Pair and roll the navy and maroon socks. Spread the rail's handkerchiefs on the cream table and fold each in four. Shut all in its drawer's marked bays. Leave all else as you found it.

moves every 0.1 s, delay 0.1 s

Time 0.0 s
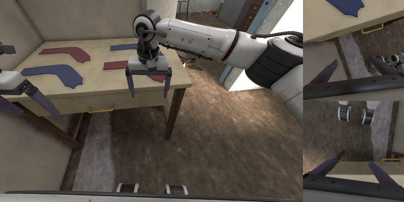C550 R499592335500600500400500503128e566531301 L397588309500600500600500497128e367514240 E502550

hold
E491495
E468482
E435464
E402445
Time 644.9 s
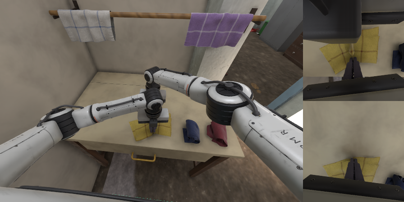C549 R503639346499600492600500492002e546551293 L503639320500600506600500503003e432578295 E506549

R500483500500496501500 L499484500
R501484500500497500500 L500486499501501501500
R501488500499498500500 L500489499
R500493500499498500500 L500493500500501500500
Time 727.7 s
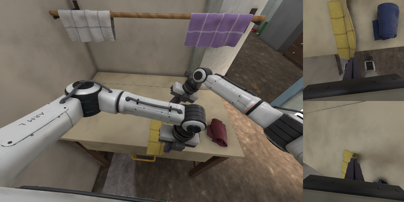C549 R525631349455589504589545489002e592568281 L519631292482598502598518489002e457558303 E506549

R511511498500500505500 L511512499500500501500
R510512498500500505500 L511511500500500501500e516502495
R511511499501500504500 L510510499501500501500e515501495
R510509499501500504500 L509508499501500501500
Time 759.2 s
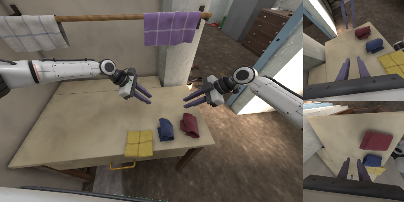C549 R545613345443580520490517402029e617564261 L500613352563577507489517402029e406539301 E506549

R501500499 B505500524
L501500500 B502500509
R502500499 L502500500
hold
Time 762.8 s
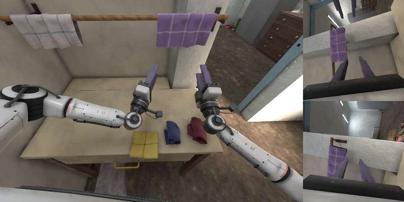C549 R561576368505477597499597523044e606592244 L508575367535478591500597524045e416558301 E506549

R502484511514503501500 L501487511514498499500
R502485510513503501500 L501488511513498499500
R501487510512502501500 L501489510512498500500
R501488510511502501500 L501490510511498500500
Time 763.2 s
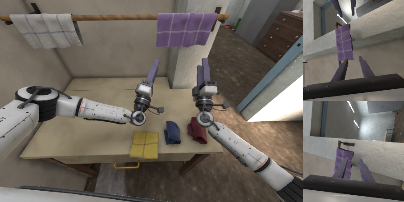C549 R562569372510458590499590543044e599595249 L509570371532459585500590543045e422561302 E506549

R502489509510502501500 L501491510510498500500
R501491508509502501500 L501491509508499500500
R500494505505501500500 L501495505505500499500
hold
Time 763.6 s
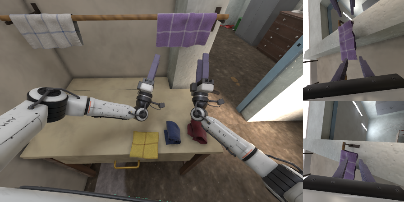C549 R562565376513445583499583556044e593594256 L509566375530447580499583555045e427563302 E506549

R501500500500500500500
hold
R500500500 L499500500
L500500501
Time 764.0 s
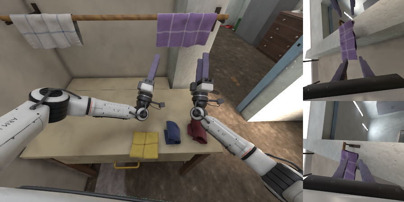C549 R562564376513445582499583556044e593594257 L509566375530447579500583556045e428563302 E506549

R502498505501500500500 L500498506501499501500
R503495512503500500504 L501496512503499501503
R504492517504500500500 L502494517504500500500
R504491518505500500506 L502494519505500500505
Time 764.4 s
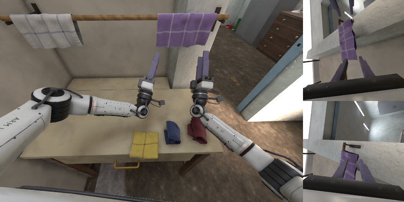C549 R563563380513442581499581558045e592592260 L509565379530444578499581559045e429563302 E506549

R504490517505500500500 L502492518505500500500
R503490516504500500500 L502492517504500501500
R503490515503500500500 L502492515
R502491514 L501492513
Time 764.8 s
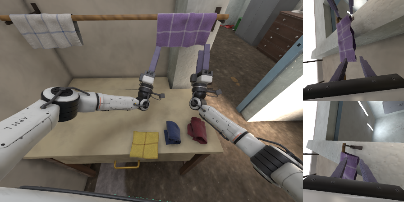C549 R565558387513436576499577564050e587588268 L510561387530439574498577564050e435563303 E506549

R501492511 L502491511e506494503
R501493509 L502491510e507492504
R501493507 L502493507500500500500e505495502
R501495505 L502495504
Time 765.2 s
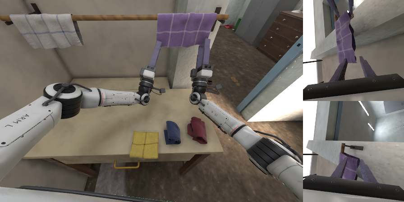C549 R565555392513436576499576565050e585585272 L511557392530439573498577564050e438561304 E506549

R500496502 L501497502
R500499501
hold
R500500500
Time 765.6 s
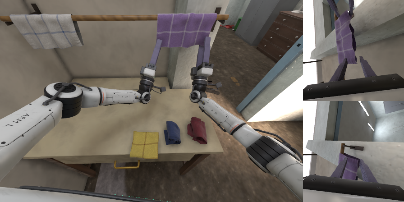C549 R566554393513436576499576565050e585584273 L512557393530439574498577564050e439560304 E506549

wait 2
R500498500
R500496500
R500495500
R500496500499500500500
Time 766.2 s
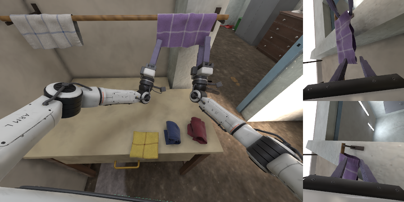C549 R566553393513436576499576565050e585584273 L512557393530439574498577564050e439560304 E506549

hold
hold
hold
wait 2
R500499500500500500460 L500500500500500500460
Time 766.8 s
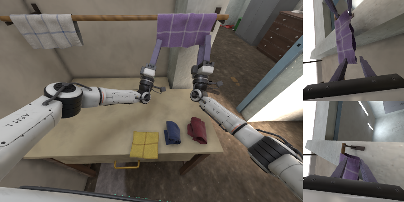C549 R566552393513437576499577564050e586584273 L512557393530439574498577564050e439560304 E506549

R500499500500500500460 L500500500500500500460
R500500500500500500460 L500500500500500500460
L500500500500500500460
R500500500500500500490
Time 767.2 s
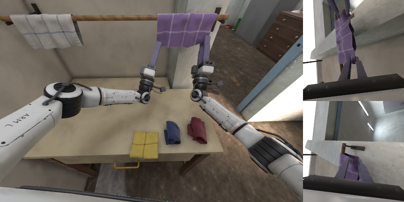C549 R566552393513437576499577564025e586584273 L512557393530439574498577564011e439560304 E506549

R500500500500500500493
R500500500500500500490
R500500500500500500490
R500500500500500500490
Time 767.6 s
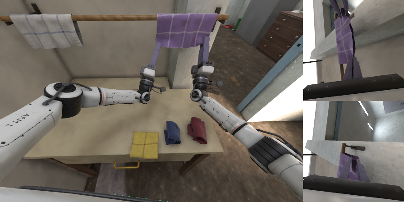C549 R566552393513437576499577564013e586584273 L512557393530439574498577564001e439560304 E506549

R500500500500500500494
R500500500500500500493
R500500500500500500492
R500500500500500500493
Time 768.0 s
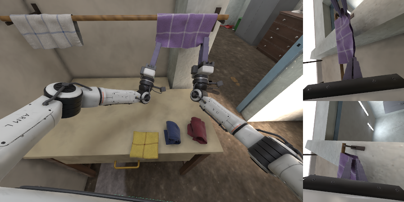C549 R566552393513437576499577564004e586584273 L512557393530439574498577564001e439560304 E506549

R500500500500500500495
hold
hold
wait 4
R501499496497501501500 L500497496497500500500
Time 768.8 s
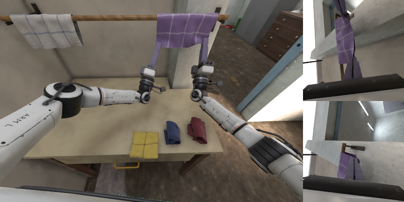C549 R566552393513437576499577564002e586584273 L512557393530439574498577564001e439560304 E506549

R501498491493501501500 L500493491493500499500
R500496486490500500500 L499489487490500499500
R500495484489499499500 L500489485489500500500
R500495484489499499500 L500489484489500500500
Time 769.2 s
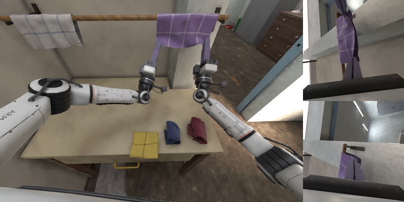C549 R566551389514446583499584554002e590588267 L511553388529448580499584554001e432557305 E506549

R500495485489500500500 L500490484489501499500
R500496487491501500500 L500491486490501499500
R500497489492500499500 L500492488492500500500e491487501
R500499494 L501496493495500500500e496491501
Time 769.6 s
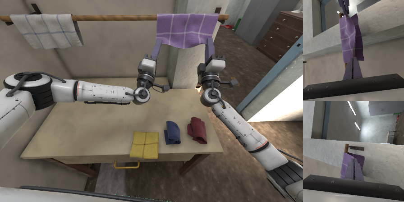C549 R566549382513460591499591541002e595591259 L511549382530462587500592540001e423552305 E506549

R500500498 L501499498
hold
hold
hold
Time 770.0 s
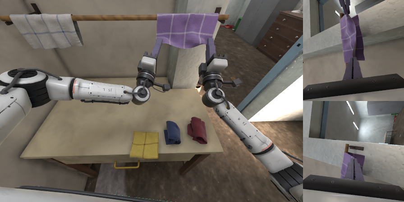C549 R566549381513462592499592538002e597591258 L511548380530464589500593538001e422549305 E506549

R500500500499500500500
hold
hold
hold
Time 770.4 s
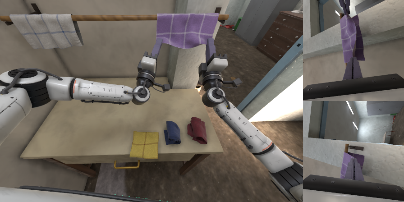C549 R566549381513463592499593538002e597591258 L511548380530464589500593538001e422549305 E506549

hold
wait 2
R501495496496500500500 L500496496496500500500
R501490491493500500500 L500491491492500500500
R501487487490500500500 L500487487490500499500
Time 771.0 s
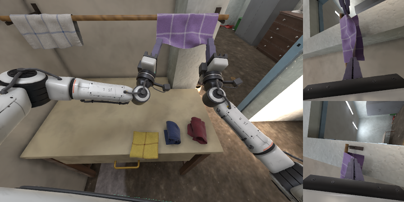C549 R566549381513464592499593537002e598590257 L511548380530465589500593537001e421549305 E506549

R501488485489500500500 L500487486489499499500
R501488483487500500500 L500488484488499500500
R501490481486500500500 L500489481487500500500
R500491479485500500500 L499491478486500499500e494483500
